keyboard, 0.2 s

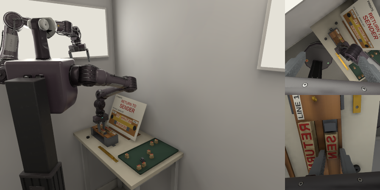R -326 649 1298, 0 100 1, -75 0 -66, 28. L -457 126 1365, 10 99 12, 99 -10 3, 110. Base. Camera 738, 0 28 96, 100 1 0

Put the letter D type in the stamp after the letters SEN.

R> a1 r7
